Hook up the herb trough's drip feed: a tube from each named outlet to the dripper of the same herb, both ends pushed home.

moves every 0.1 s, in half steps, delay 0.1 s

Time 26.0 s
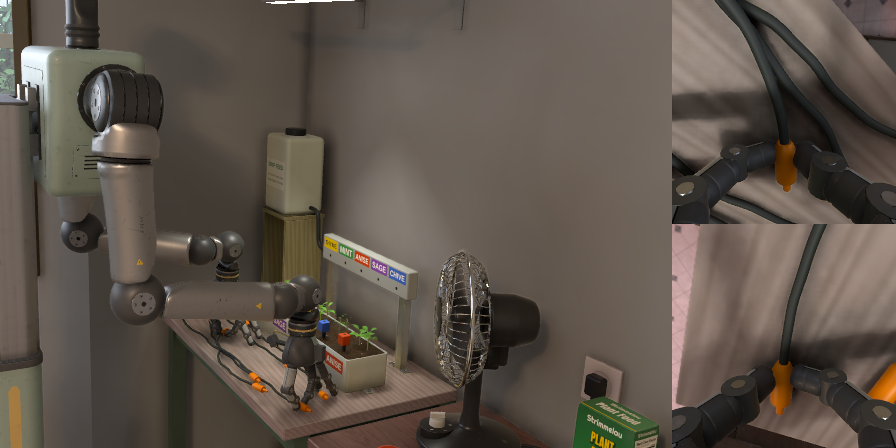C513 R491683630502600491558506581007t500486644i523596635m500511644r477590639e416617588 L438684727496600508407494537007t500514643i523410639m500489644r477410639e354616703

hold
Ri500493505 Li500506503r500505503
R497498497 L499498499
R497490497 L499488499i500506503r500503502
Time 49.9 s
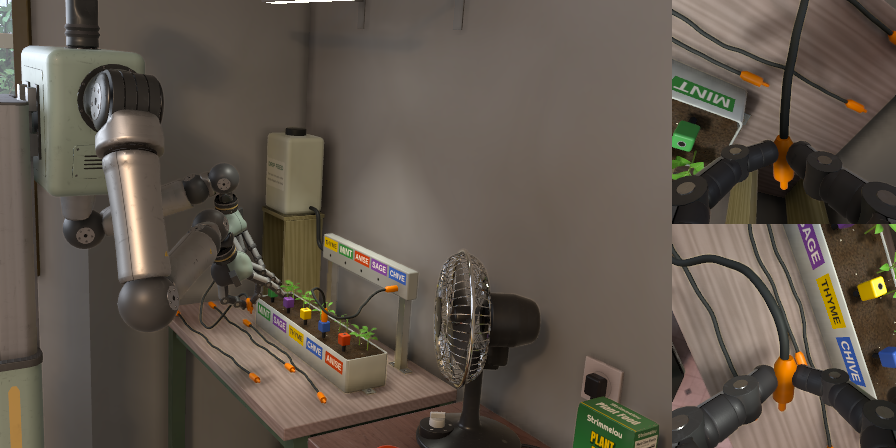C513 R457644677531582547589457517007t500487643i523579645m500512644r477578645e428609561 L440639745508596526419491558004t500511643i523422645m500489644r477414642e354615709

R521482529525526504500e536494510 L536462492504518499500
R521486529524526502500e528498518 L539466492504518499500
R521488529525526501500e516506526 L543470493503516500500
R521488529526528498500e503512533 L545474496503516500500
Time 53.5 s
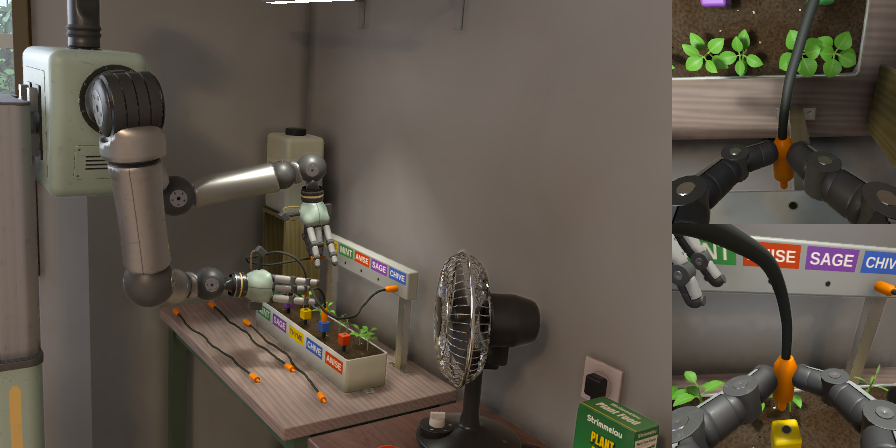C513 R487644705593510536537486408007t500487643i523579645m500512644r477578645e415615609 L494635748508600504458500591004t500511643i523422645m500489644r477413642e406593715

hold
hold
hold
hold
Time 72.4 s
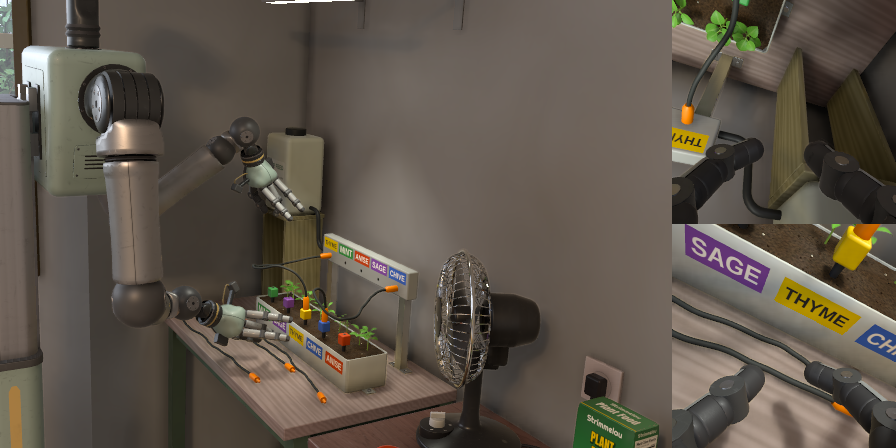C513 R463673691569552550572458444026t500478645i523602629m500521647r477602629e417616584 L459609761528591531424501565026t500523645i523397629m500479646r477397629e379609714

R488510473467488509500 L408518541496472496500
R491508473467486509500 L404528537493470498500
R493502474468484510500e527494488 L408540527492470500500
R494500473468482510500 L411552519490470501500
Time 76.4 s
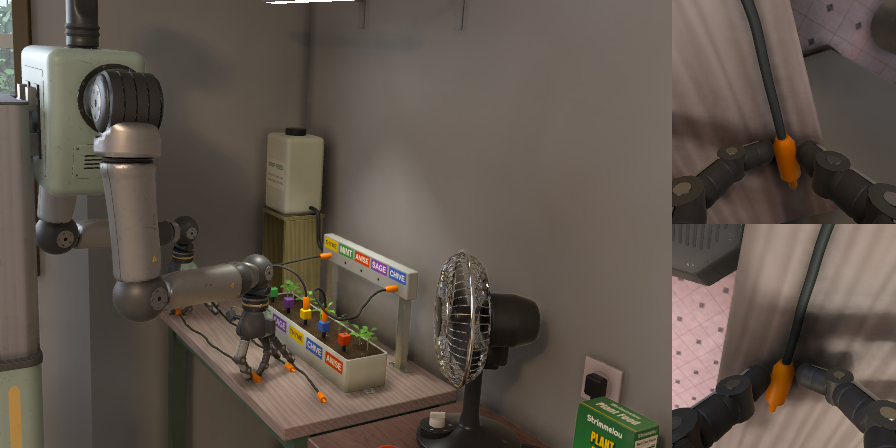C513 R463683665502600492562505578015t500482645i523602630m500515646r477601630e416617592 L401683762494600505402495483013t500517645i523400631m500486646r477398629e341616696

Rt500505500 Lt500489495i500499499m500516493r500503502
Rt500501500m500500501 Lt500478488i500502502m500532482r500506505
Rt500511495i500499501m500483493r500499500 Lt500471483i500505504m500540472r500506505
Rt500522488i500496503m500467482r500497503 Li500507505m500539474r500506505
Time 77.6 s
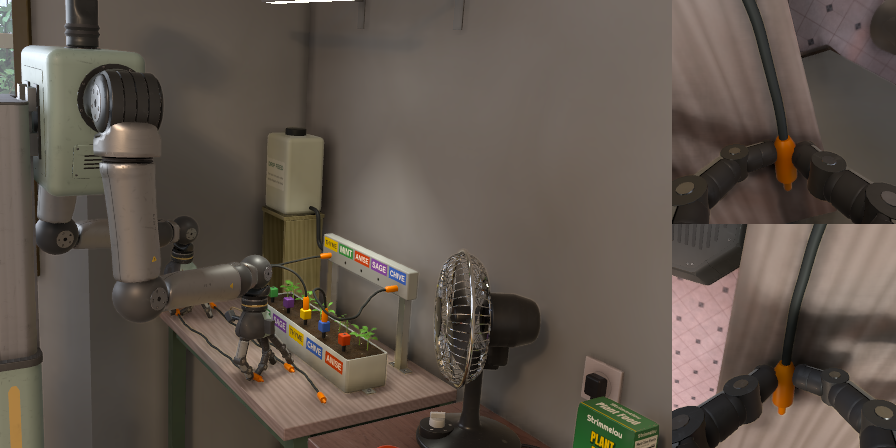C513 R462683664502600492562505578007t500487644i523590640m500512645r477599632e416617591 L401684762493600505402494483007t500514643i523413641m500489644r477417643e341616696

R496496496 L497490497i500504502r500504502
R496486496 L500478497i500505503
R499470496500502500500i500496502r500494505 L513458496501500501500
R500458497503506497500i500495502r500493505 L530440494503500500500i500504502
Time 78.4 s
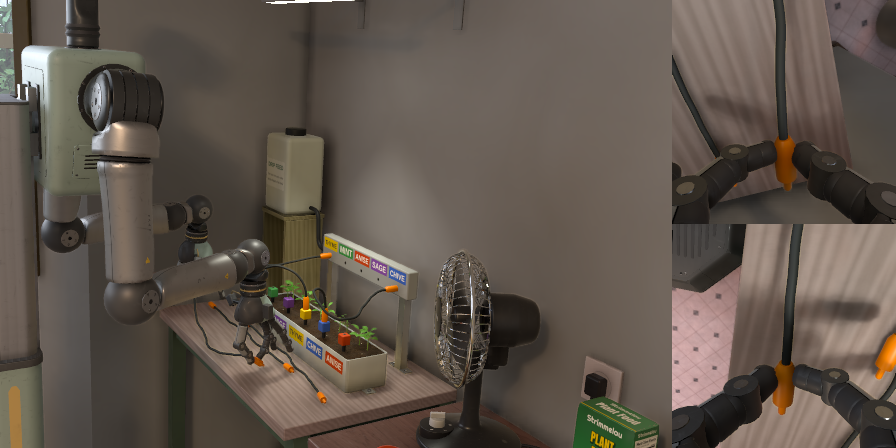C513 R463672663506600499569496572007t500487644i523579644m500512645r477587640e413617587 L413666760495599509401496483007t500514643i523419644m500489644r477422645e343616700

R505466490520520490500r500493504 L580428484507504493500
R507468490520520490500r500493503 L578428485510506493500
R506470492520520490500 L576428485510506491500
R506470492520520490500 L574426483512508489500
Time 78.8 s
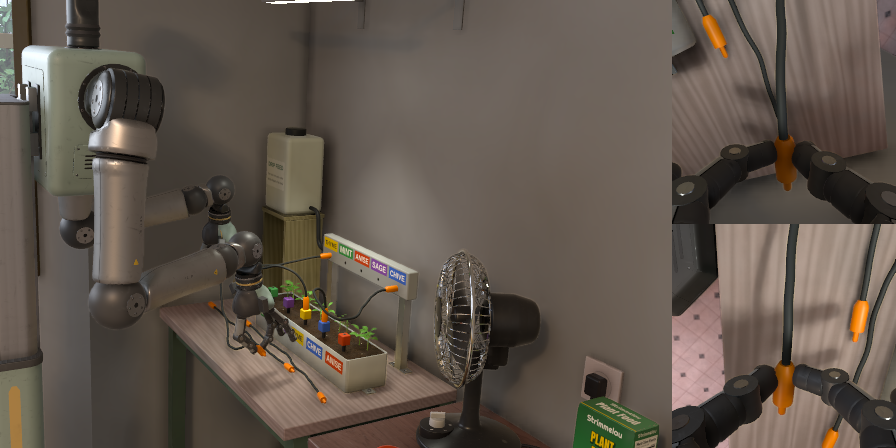C513 R465665662515598512578480559007t500487644i523578645m500512645r477579645e408616579 L431651757500599516401502486007t500514643i523419644m500489644r477422645e351616709

R505468490523520490500 L576424482513510488500
R503468492523520490500 L576426482515512486500
R503470492522520491500 L577430478516514485500
R506472492522518491500 L579438476518514484500
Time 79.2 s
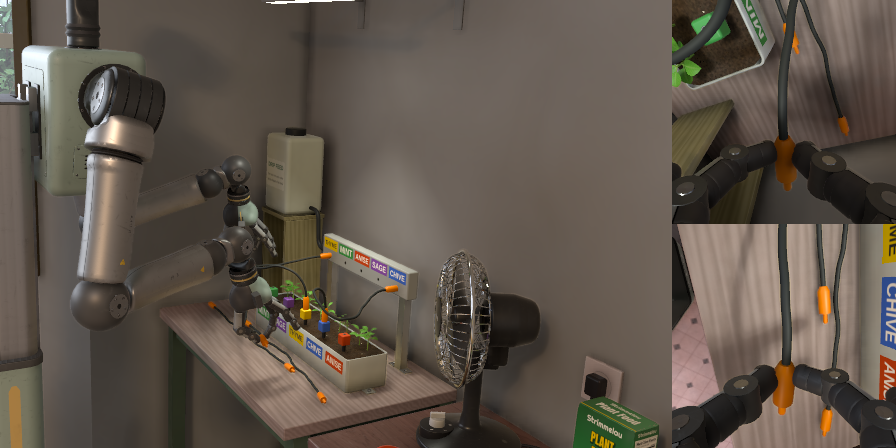C513 R466658660525593525584466542007t500487644i523578645m500512645r477577645e403614571 L448634754510596526401512495007t500514643i523419644m500489644r477422645e361613716

R507472493523518490500 L582442477519518482500
R506472495523518490500 L582444474519520482500
R509474495522518491500 L582448471522522483500
R510474493522518491500 L579454471523522481500
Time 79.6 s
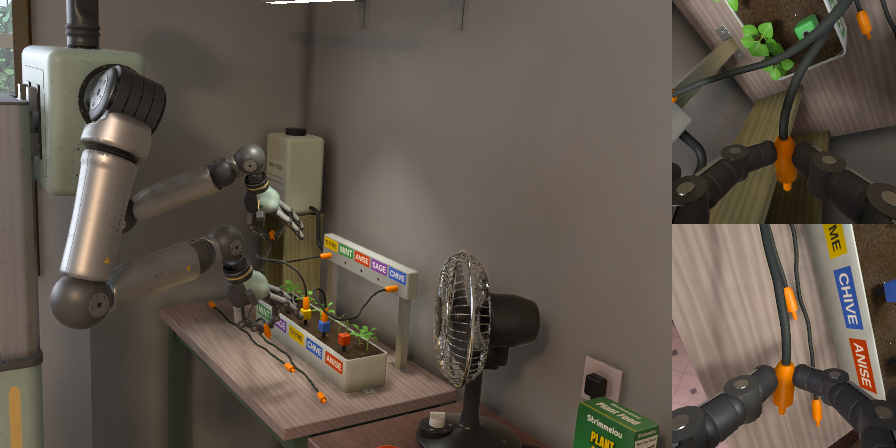C513 R468652659535586537586455523007t500487644i523578645m500512645r477577645e397611565 L467621748526589537404524511007t500514643i523419644m500489644r477422645e369609724

R510474496524518491500 L578460469523524481500
R511476498524518491500e466488490 L575468469522524483500
R514478498524518491500 L573474471521526484500
R517480498524516491500 L571478470522528485500
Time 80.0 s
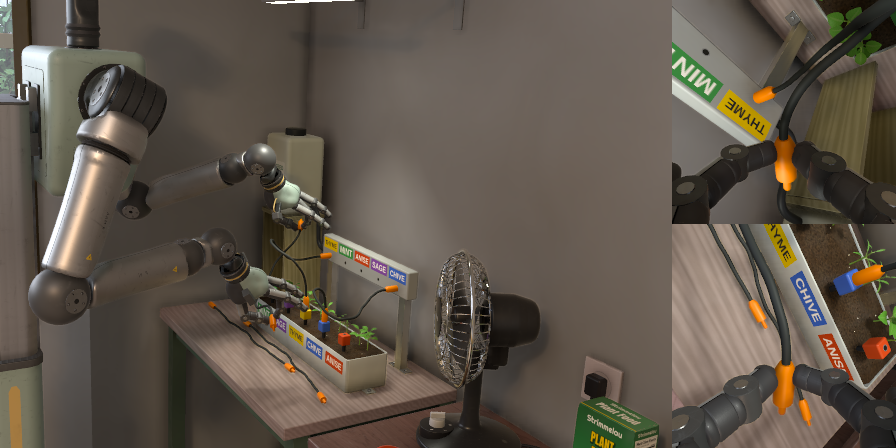C513 R472646659546576545585447502007t500487644i523578645m500512645r477577645e389609563 L485613742545577546411532533007t500514643i523419644m500489644r477422645e377602735

R518480499524516491500 L569482466520530487500
R520480501524516491500 L567486466520530490500
R521484502526516493500 L564490463517532492500
R522488504526514493500 L561490463516534494500
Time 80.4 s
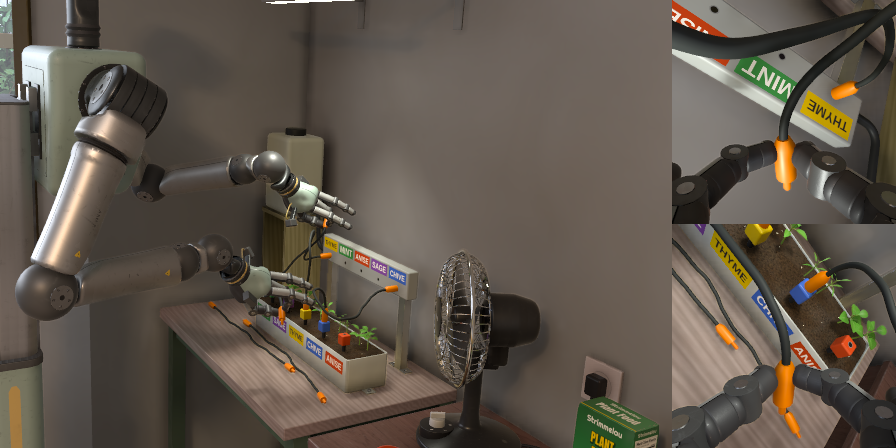C513 R477642659556564552581444482007t500487644i523578645m500512645r477577645e384607562 L501610734561565546424531557007t500514643i523419644m500489644r477422645e385592744

R525490504526514493500 L557494459510534499500
R525490504527514494500 L551496455507534505500
R527492505527514494500 L544500454501536510500
R528494507527514494500 L539500456497534514500
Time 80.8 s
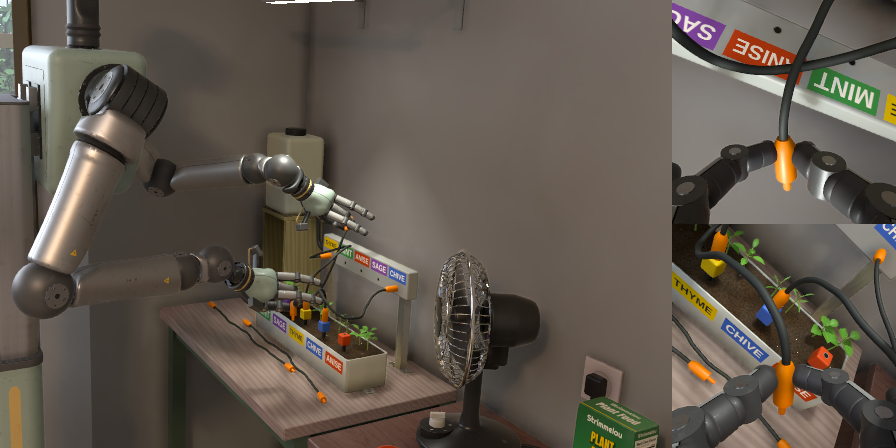C513 R483640660565550557575446462007t500487644i523578645m500512645r477577645e382606562 L514609725571562533441525577007t500514643i523419644m500489644r477422645e392588744

R529496508527514494500 L529506460491530519500
R531498510528514496500 L521510464486526521500
R532500508527512497500 L513518469482524522500
R534500510527512497500 L505522473481522523500
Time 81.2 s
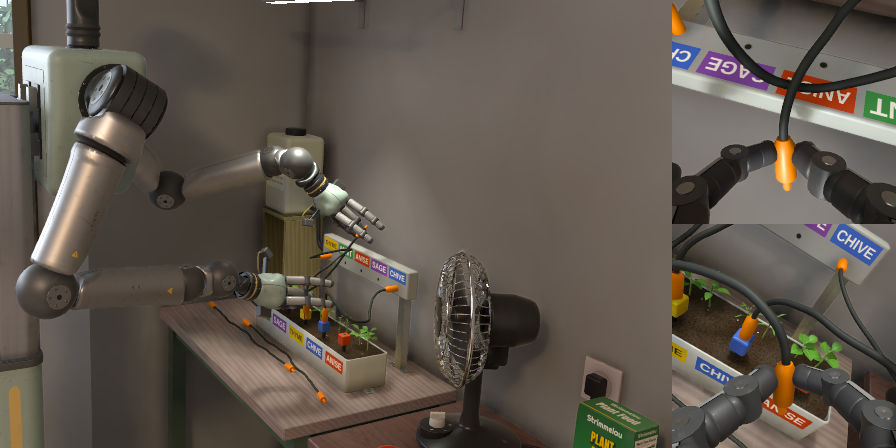C513 R490639663572536559569454444007t500487644i523578645m500512645r477577645e382608567 L520611716566574513456525586007t500514643i523419644m500489644r477422645e399593728

R532500511528512498500 L495530477479520525500
R533498513530512500500 L487538482476518524500
R535500511530510500500 L479544489476516524500
R535500511530510500500 L473548492476516524500
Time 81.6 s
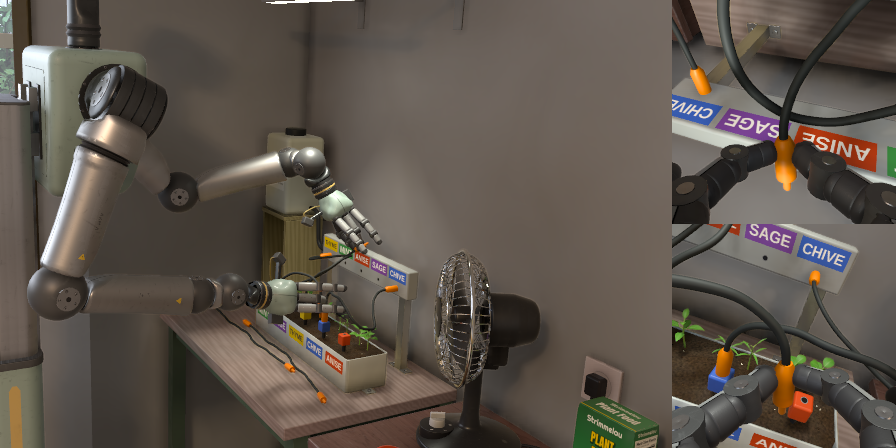C513 R498639665578522559563468429007t500487644i523578645m500512645r477577645e384610573 L519619711552585490464533587007t500514643i523419644m500489644r477422645e409591714

R533500513528508501500 L469550493475516523500
R532500511524508502500 L469546496478512520500
R525498510520506501500 L473536497484510515500
R514498506513504499500 L482522498490506509500
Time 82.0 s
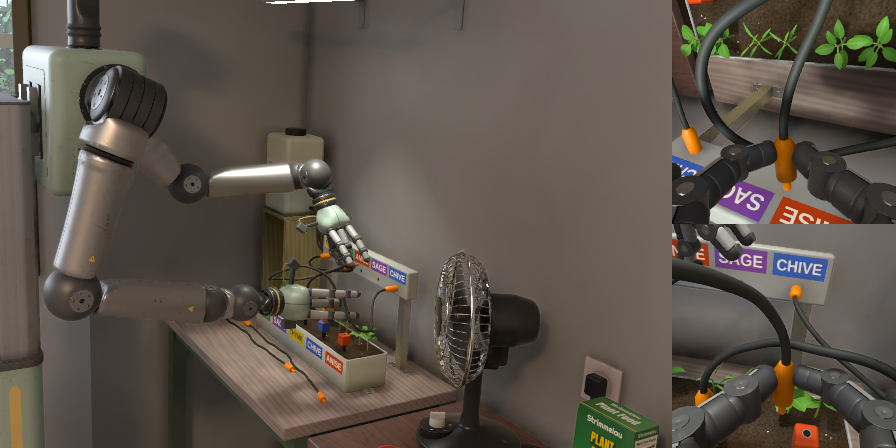C513 R506639668581512557558484420007t500487644i523578645m500512645r477577645e388613580 L513631709536588470467542585007t500514643i523419644m500489644r477422645e415585713

L489508500494502505500
hold
R499498499500500500500 L497498500
hold
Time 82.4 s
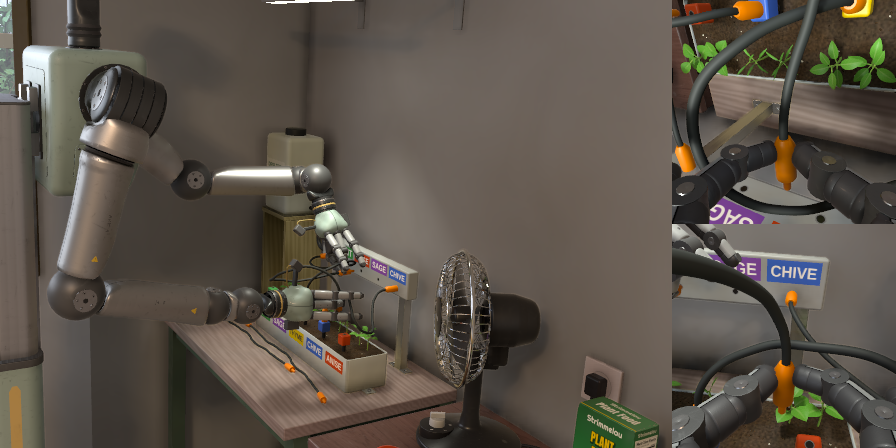C513 R507639668582509556557487419007t500487644i523578645m500512645r477577645e389613582 L511633709532588465468545584007t500514643i523419644m500489644r477422645e416583714

hold
hold
R502504496 L500500508
R506512489 L502504517
R512522484499500501500 L507508526
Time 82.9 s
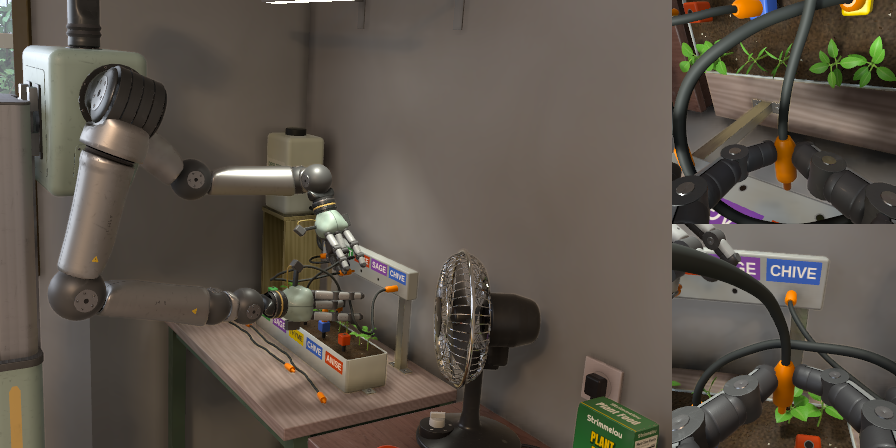C513 R508640668582509557557487419007t500487644i523578645m500512645r477577645e390614582 L512633709532588466468544584007t500514643i523419644m500489644r477422645e416583715

R516528479 L511510533500498500500
R513524482499500501500 L509508530
R509518486 L506504521500498500500
R503508492 L500502511
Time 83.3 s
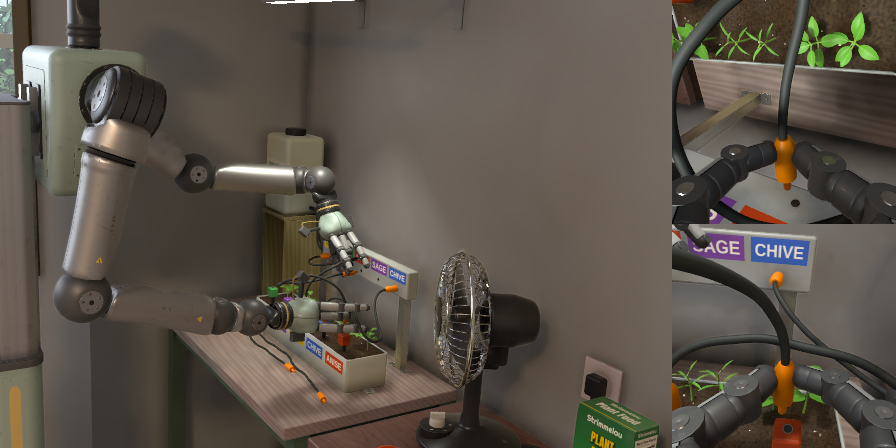C513 R511645664582511557557486419007t500487644i523578645m500512645r477577645e393614581 L514635716532588466467545583007t500514643i523419644m500489644r477422645e417580720

hold
hold
hold
hold
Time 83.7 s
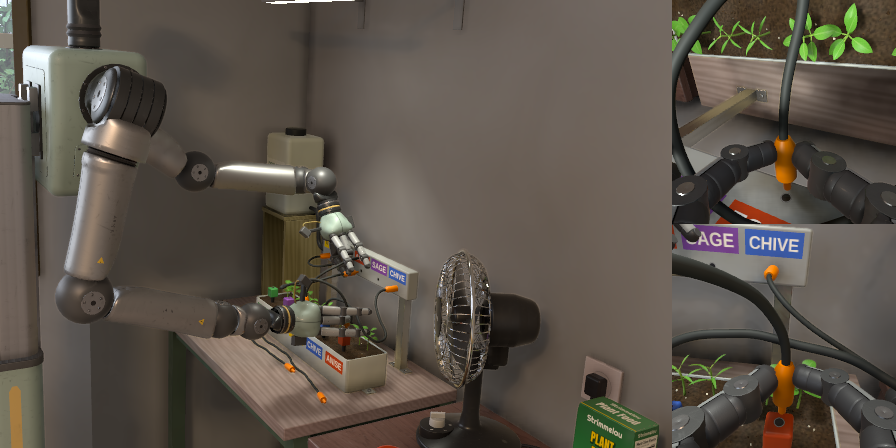C513 R512646663582511556558486419007t500487644i523578645m500512645r477577645e393614580 L515636717532588466466544583007t500514643i523419644m500489644r477422645e417579721

hold
L496496498
R496498501
hold
L496498498
hold
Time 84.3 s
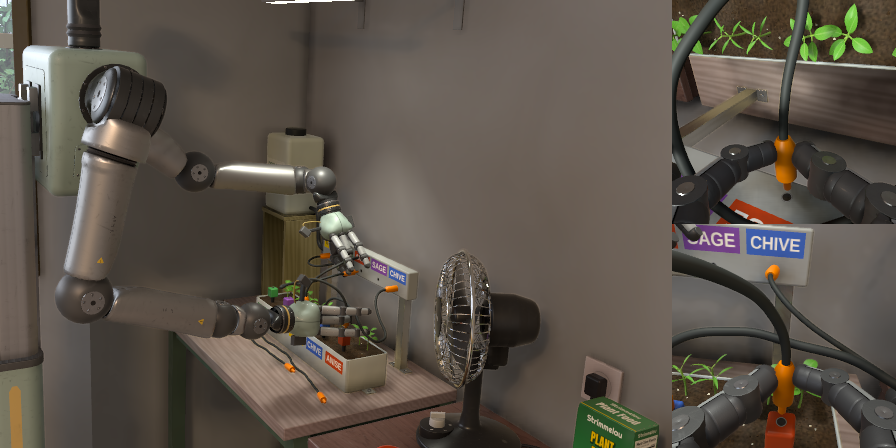C513 R512646663582511556558486419007t500487644i523578645m500512645r477577645e393614580 L515636717532588466466544583007t500514643i523419644m500489644r477422645e417579721

hold
R496502498 L503496503
R493506495499500501500 L508496506
R497510497 L511498506
R501510501 L510502505
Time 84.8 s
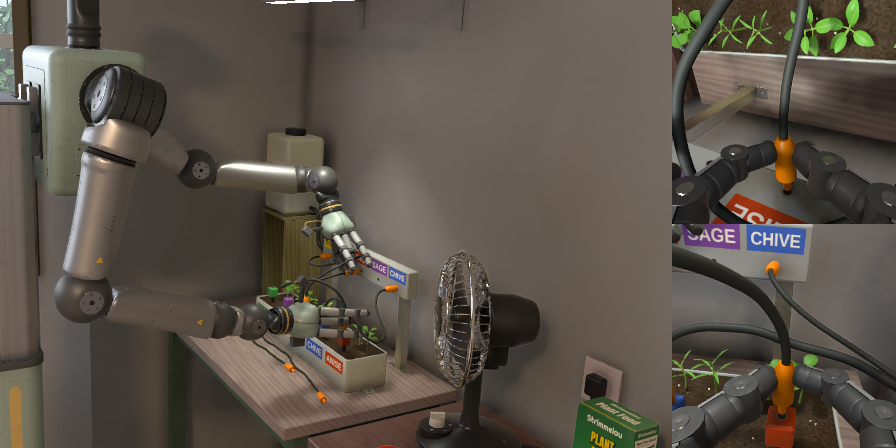C513 R511648663582512556558486419007t500487644i523578645m500512645r477577645e393614580 L516635718532588466467544583007t500514643i523419644m500489644r477422645e418578721

R501510501 L508500506
R497508500 L505496506
R496506498
L503496503
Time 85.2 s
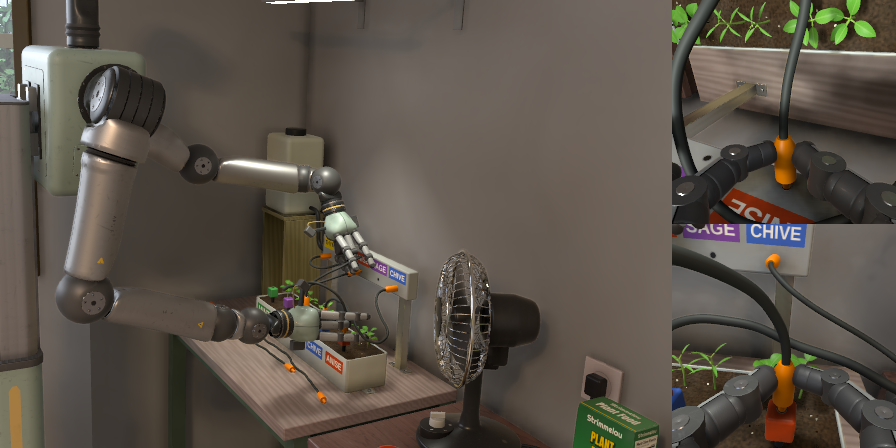C513 R511649663582512556558486419007t500487644i523578645m500512645r477577645e394614581 L518636718532588466467544583007t500514643i523419644m500489644r477422645e419575722

hold
hold
hold
hold
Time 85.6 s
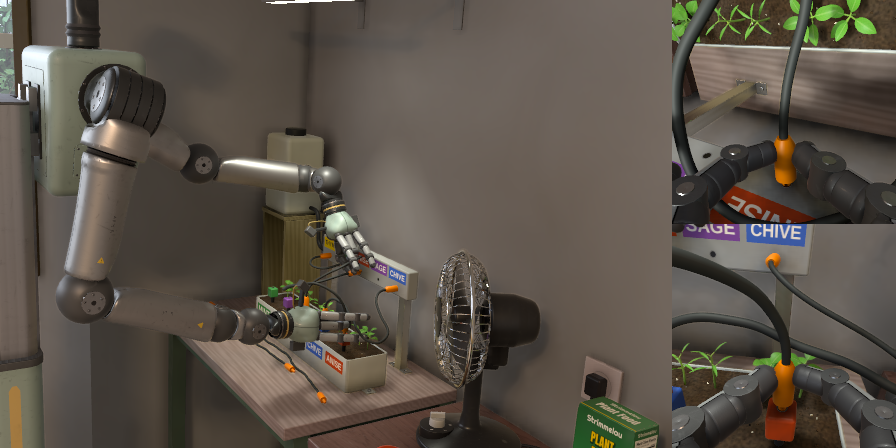C513 R511650663582511556558486419007t500487644i523578645m500512645r477577645e394614581 L518636719532588466467544583007t500514643i523419644m500489644r477422645e420574723

R499506499499500501500 L503498503
R499510499 L507496505501500499500
R499514499497500503500 L510496507
R497518500 L514496509500498497500
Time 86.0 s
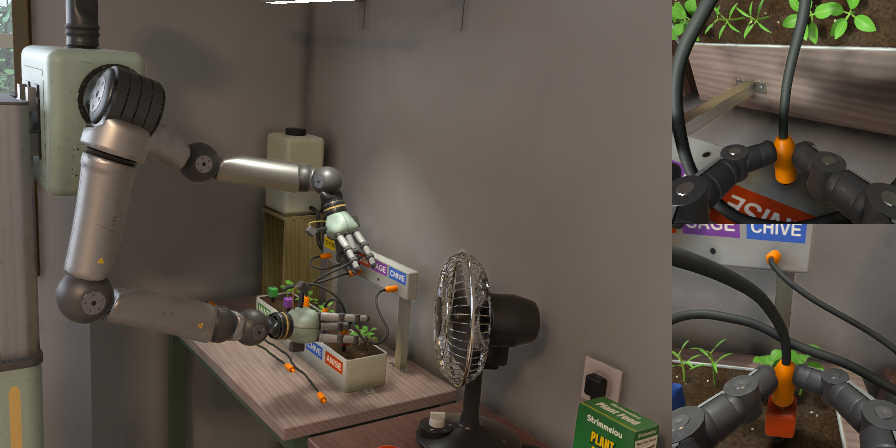C513 R511650663582512556558486419007t500487644i523578645m500512645r477577645e394614581 L518636719532588466467544584007t500514643i523419644m500489644r477422645e420574723

R499522499 L516496512
R499524499498500504500 L518494513
R499520499
L512498508501498499500
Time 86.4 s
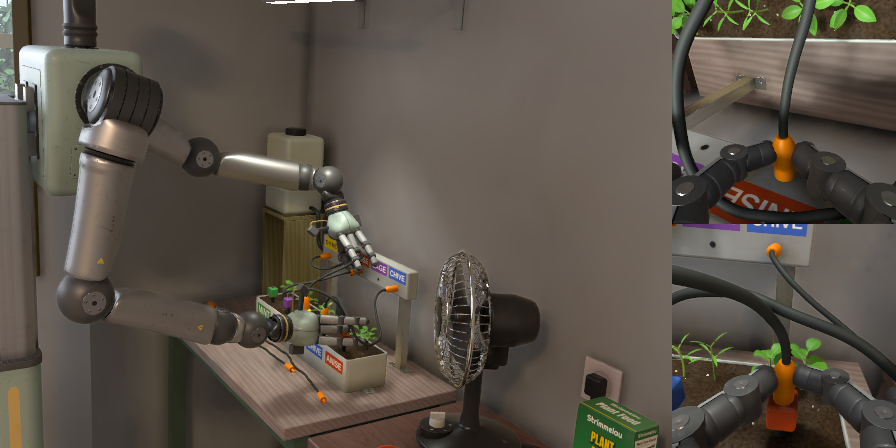C513 R511652663582512556558486420007t500488643i523578645m500512645r477577645e395614582 L520635720533588466467544583007t500513643i523419644m500489644r477422645e421571724

hold
hold
hold
hold
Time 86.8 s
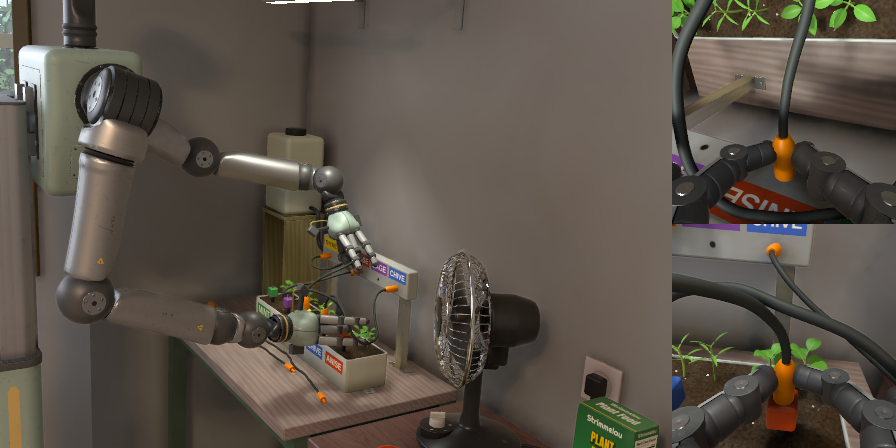C513 R511652663582512556558486420007t500488643i523578645m500512645r477577645e395615582 L520635720533588466467544583007t500513643i523419644m500489644r477422645e421571724

hold
R499512499 L507498505
R499506499499500501500 L501498501
R499500499 L499498499500500500500
R499494499500500500500 L494498497
L493498495500502500500
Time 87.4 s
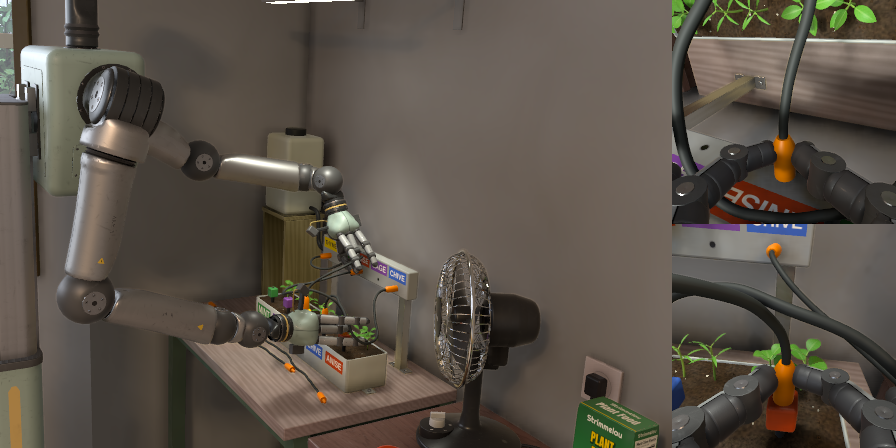C513 R511652663582513556558486420007t500488643i523578645m500512645r477577645e394614581 L519635720533588466467544583007t500513643i523419644m500489644r477422645e420573723

hold
R497494500
hold
Rt500527484m500461474r500501500 L494498497m500538474
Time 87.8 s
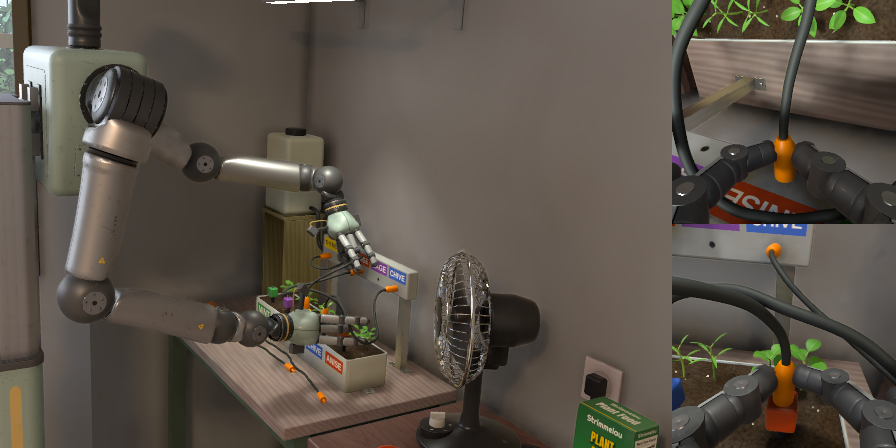C513 R511652663582513556558486420007t500488643i523578645m500512645r477577645e393614581 L519635720533588466467544584007t500513643i523419644m500489644r477422645e420574723

Rt500519490i500506497m500470483r500507497 Lt500481490i500495497m500529483r500494497
Rt500503498i500514492m500491496r500514492 Lt500496498i500485490m500508496r500486492
Rt500491501i500520487m500507501r500516490 L494496497t500508502i500484490m500492502r500483490
R496496498501498499500t500490501i500515491m500509502r500516490 Lt500509502i500487491m500490502r500484489
Rt500490501i500509493m500510502r500515489 L494496497501500501500t500509501i500490492m500489502r500487490
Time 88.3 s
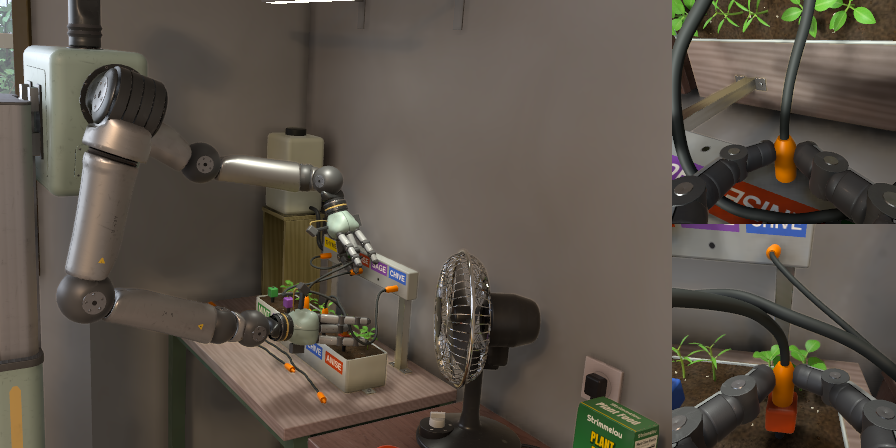C513 R511651663582513556558486420011t500485644i523591638m500513645r477588640e393614581 L519635720533588466467544584011t500516644i523407637m500488645r477410639e420574723

R496502496499498501500t500495501i500506495m500506501r500515488 L497496500t500508501m500491502
R495502494m500502500r500515486 L497492503i500496496m500493501
R488502490500500500500m500499500r500513488 L494488505i500496496
R474500480t500501500 L490474509503500500500
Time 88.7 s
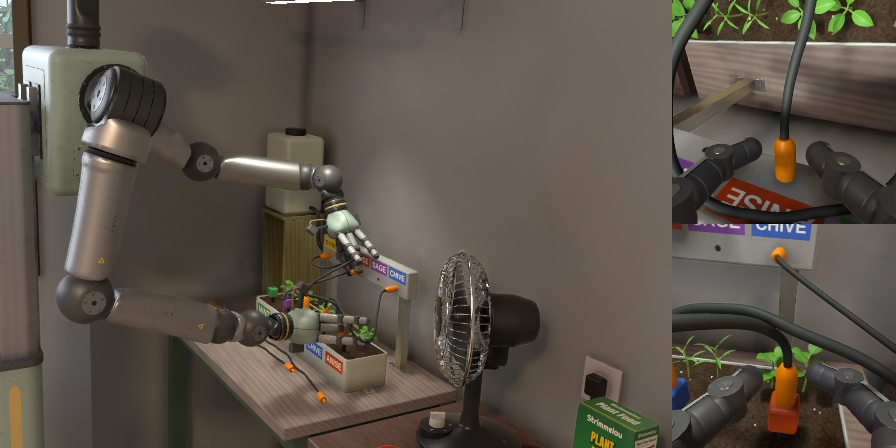C513 R510651663580513558560486421028t500477645i523601630m500522646r477602630e394614579 L519635720532589467467543584030t500524645i523401632m500477647r477398630e420573723

R459498473r500499501 L488460511t500497499i500497497m500505498
R441498462r500494506e458482463 L488448508506498497500t500491498i500499499m500515496r500504504
R426500452 L493440501510496493500t500485495i500502501m500522492r500506505
R424498450497498497500r500496504 L498440486517496489500t500485495i500504503m500519493r500506505e494528467
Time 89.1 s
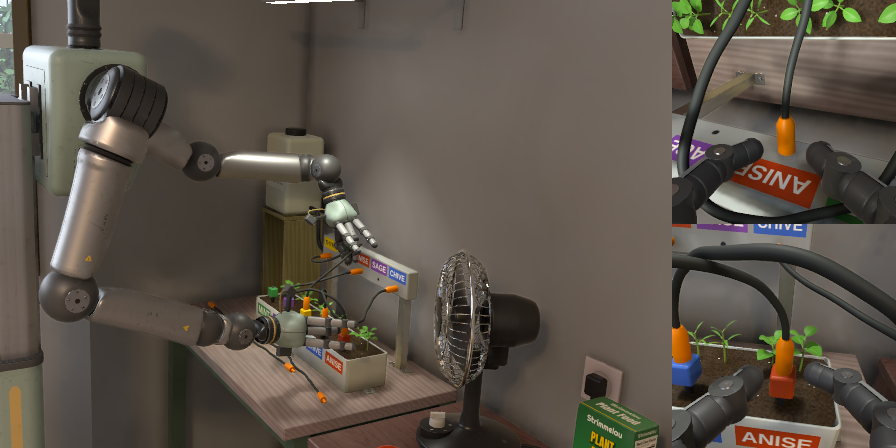C513 R502651657581513558559486421026t500477645i523602629m500521646r477607625e386611574 L517627722533589470467541585023t500522645i523402633m500482645r477398630e420573723

R431500455495494494500 L501442477525494485500t500492498i500505504m500508498r500506505
R450502470488490490500 L496450484526490484500t500509503i500490492m500484506r500495496
R467504484481486485500 L489454500529488481500i500489491
R482504498478484482500 L478464520528488480500t500510503i500491493e455554490
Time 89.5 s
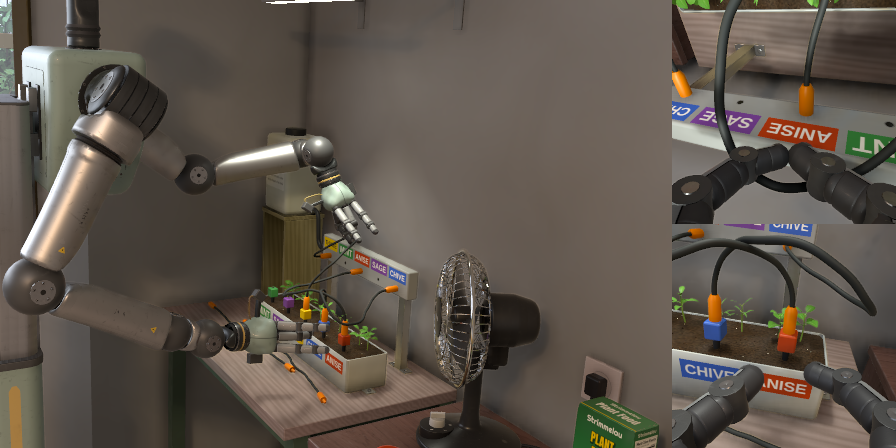C513 R488651648579513560562479424026t500477645i523602629m500521646r477603629e377605563 L517615720543589487465530589002t500513642i523407637m500493642r477403634e417581715

R489504502475482479500 L466472537526488481500t500507502m500491502e443556509
R489504502475482479500 L453480552526484481500t500505501i500498498m500493502e430552540
R489504502475482479500 L445488559526482481500t500504501r500499499
R489504502474482478500 L435494562522480483500m500496501
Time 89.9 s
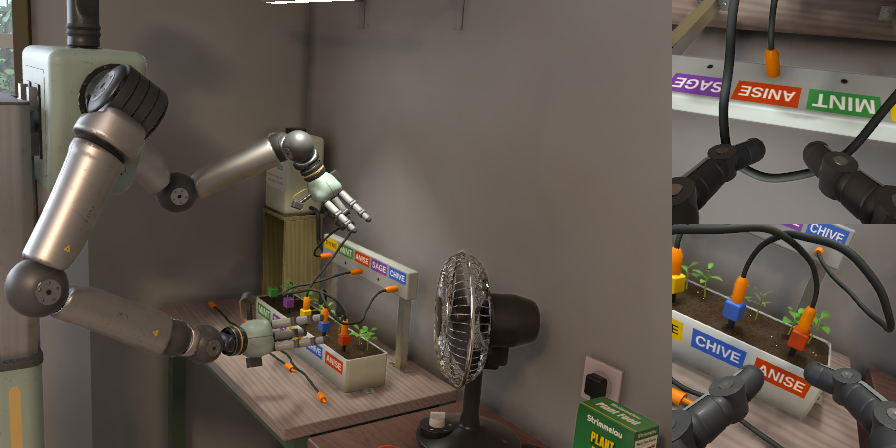C513 R485653648572513568566458438026t500477645i523602629m500521646r477603629e382603556 L511609728556582511459516590026t500522645i523398630m500479647r477398630e405593717

R489504502474482478500 L428496566519476485500
R489504502476482476500 L422498566516472488500m500499500
R491504502477484478500 L421498565512470492500
R491504502477484478500 L420502560506468497500t500501500m500501500
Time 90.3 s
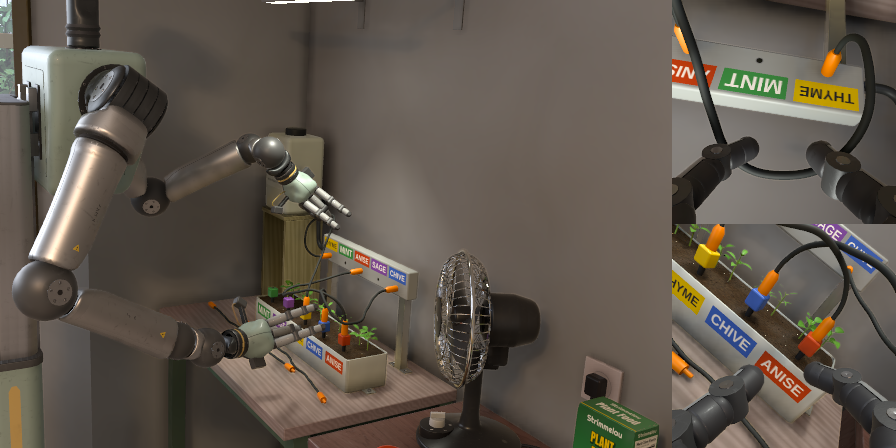C513 R482654648565515575564436457026t500477645i523602629m500521646r477603629e388602549 L496608743560573534444508583031t500524645i523398629m500476647r477399630e385599734

R491504502476482476500 L418506559501464501500m500502499
R490504504476482476500 L418510553497464506500t500500499m500503499
R490504504477484478500 L420514546494464508500t500499500m500503499
R490504504477484478500 L423520538491464508500m500503500
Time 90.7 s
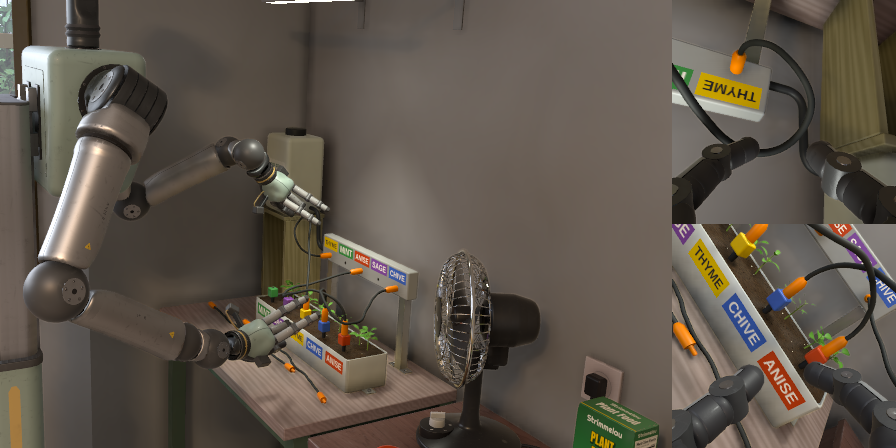C513 R481655649558518580555419478026t500477645i523602629m500521646r477603629e395600544 L478609756549572549425506566030t500524645i523398629m500476647r477399630e374604734

R488504505476484476500 L425524534490466509500
R491504505476484476500 L425528528488468511500t500499500m500501500
R490504507477484475500 L424532526487466512500
R490504507477484475500 L428538525485468514500
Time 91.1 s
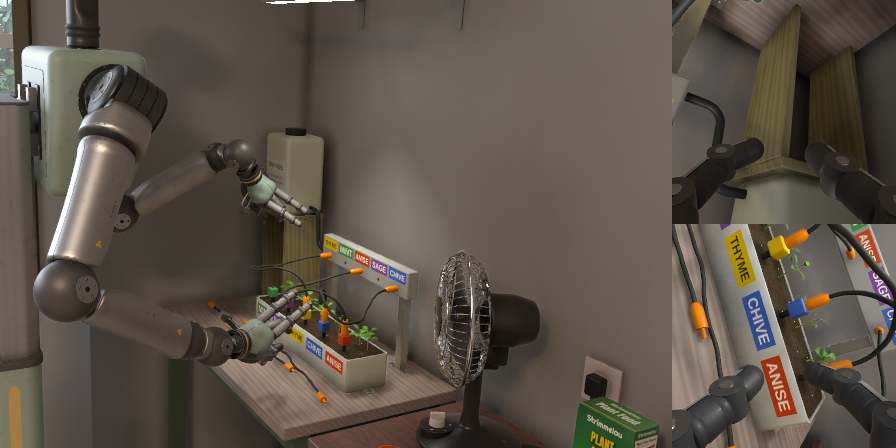C513 R478657650552523582540408500026t500477645i523602629m500521646r477603629e400598540 L461615764531579553410505544026t500523645i523398629m500479647r477399630e369609725

R490504507476484476500 L432542524485468514500
R491504508476484476500 L432550524484468512500
R493504510477484475500 L435558524483470511500
R491502511477484475500 L441566524480472510500
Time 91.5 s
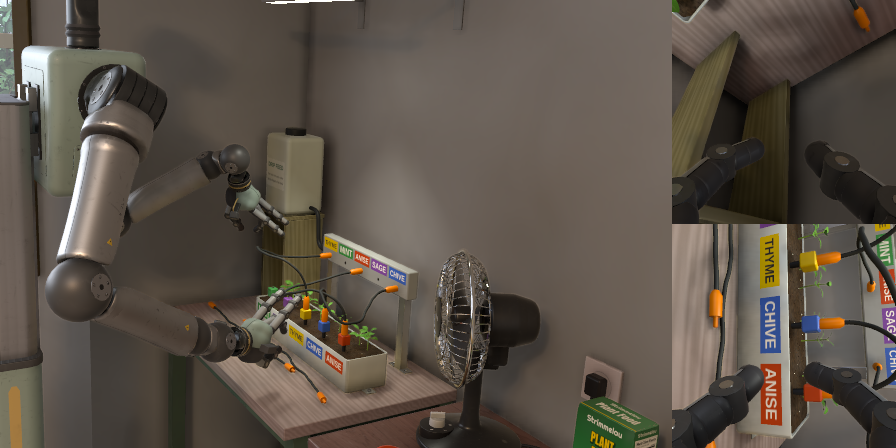C513 R476658652546529584521404521026t500477645i523602629m500521646r477603629e406597538 L445625769510587547402500521026t500523645i523398629m500479647r477399630e366612719

R490504509477486475500 L444576525478472509500
R490504509477486475500 L448584523477472505500
R490504512476484476500 L452590522477474502500
R491504514476484476500 L459592521477476502500
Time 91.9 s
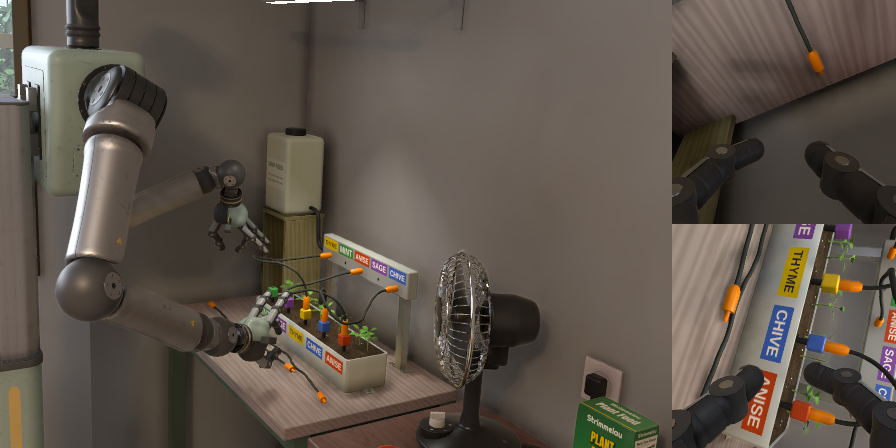C513 R475659654543534583499408538026t500477645i523602629m500521646r477603629e410596537 L433642774496594533400496500026t500523645i523398629m500479647r477399630e363613715

R490504512476486476500 L465592521477478499500
R491504514476486476500 L471590521479482498500
R489504515476486476500 L477584519479484498500
R491504517474488475500 L484564515485488498500
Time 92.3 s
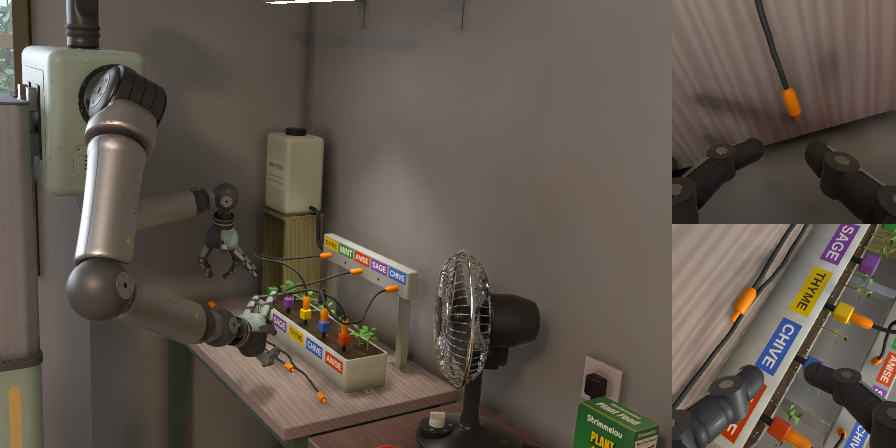C513 R473661657541542581478419554026t500477645i523602629m500521646r477603629e414596537 L425663778492599514401494484026t500523645i523398629m500479647r477399630e362613715

R489504518473488476500 L491542508490492498500
R488504519473488479500 L496518504
R489506521473490479500
R489506524470490479500 L497498500
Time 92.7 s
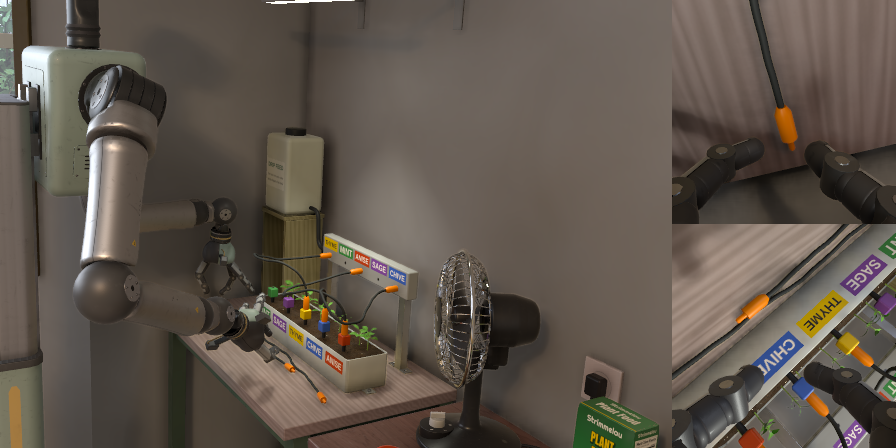C513 R471662661542551575459437565026t500477645i523602629m500521646r477603629e415598540 L423674781492600505403493478026t500523645i523398629m500479647r477399630e364613717

R489506526470490482500
R490506531468492483500
R493506534467494484500
R498506540465498489500
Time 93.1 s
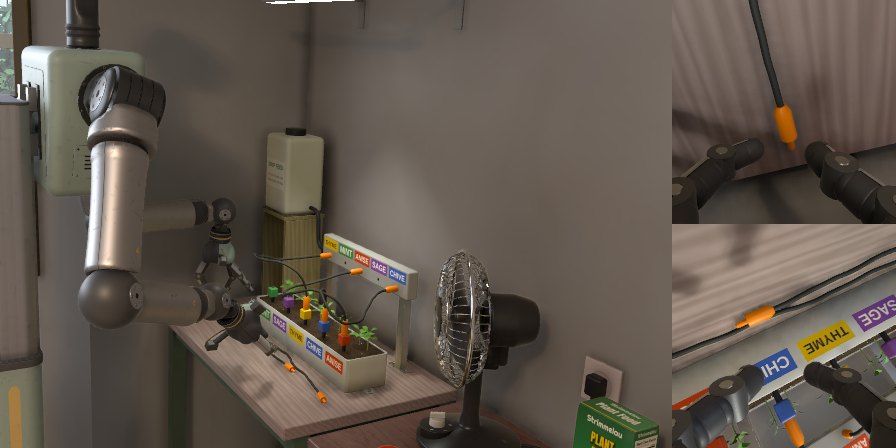C513 R469664667545561566446460574026t500477645i523602629m500521646r477603629e415603547 L423674781492600505403493478026t500523645i523398629m500479647r477399630e364613717

R505506544463500496500 L499498499
R515506546466502504500
R528508545470506511500
R535512538475506517500
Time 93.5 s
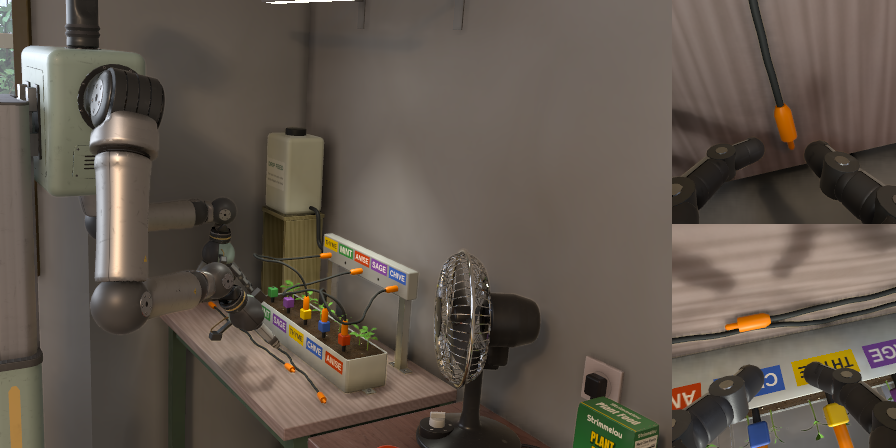C513 R471666676547574548444483581026t500477645i523602629m500521646r477603629e416612564 L423674781492600505403493478026t500523645i523398629m500479647r477399630e364613717

R536514530482506522500
R528510518488504519500
R514504509494502514500
R504502502
